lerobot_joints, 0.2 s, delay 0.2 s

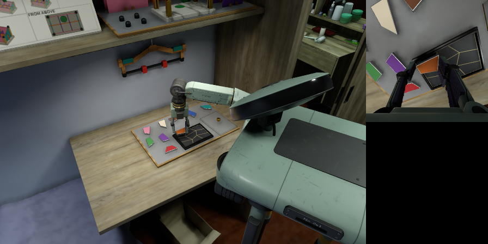R joints 87 106 -79 106 -72 96 74, 622 -244 63, 0 0 -100, -79 -61 0, 53. Torso joints 588. Base. Camera 41 593 943, 43 -64 -63, -84 -54 -2
{"j1.pos": 87.2, "j2.pos": 105.6, "j3.pos": -78.8, "j4.pos": 106.2, "j5.pos": -71.9, "j6.pos": 96.1, "j7.pos": 74.0, "grip.pos": 44, "t1.pos": 587.8, "forward.pos": 0.0, "left.pos": 0.0, "turn_left.pos": 0.0}

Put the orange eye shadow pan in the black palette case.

{"j1.pos": 87.3, "j2.pos": 104.9, "j3.pos": -79.7, "j4.pos": 107.0, "j5.pos": -72.7, "j6.pos": 95.3, "j7.pos": 74.3, "grip.pos": 39, "t1.pos": 587.8, "forward.pos": -0.3, "left.pos": -0.2, "turn_left.pos": 0.0}
